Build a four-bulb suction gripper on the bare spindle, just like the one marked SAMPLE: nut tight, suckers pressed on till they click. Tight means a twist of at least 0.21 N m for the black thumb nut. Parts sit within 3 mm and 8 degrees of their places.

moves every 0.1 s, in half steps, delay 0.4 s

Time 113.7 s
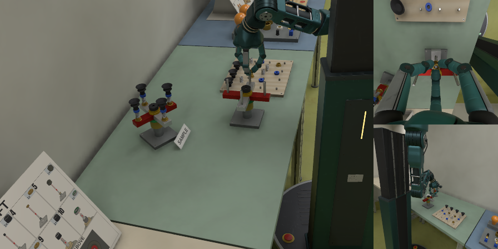C536 R530679566500600500567500426011t500487652i513507652m487507652e603642564

R502526501
R502512501
hold
R500500500
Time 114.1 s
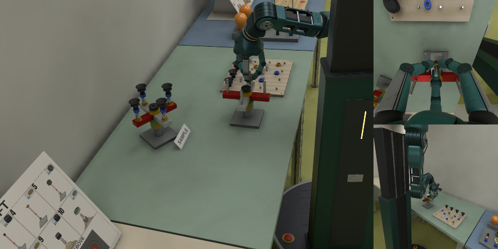C536 R529686566500600500567500426011t500487652i513507652m487507652e605642565

hold
hold
R500500500500498500500t500502499i497499498m504499498
R500500500500496500500t500499500i499500500m501500500
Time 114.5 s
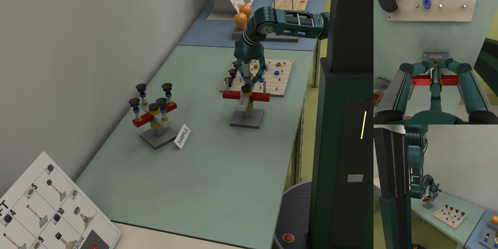C536 R530689566500600500567500426011t500487652i513507652m487507652e605642565

R500500500500494500500i501500500m499501500
R500496500500494500500t500499500i501501500m498501500
R500482500t500498500i502501500m498501500
R500464500t500497500i503502500m498501500
R499440502t500491500i507504500m493504500
R500424508500506500500
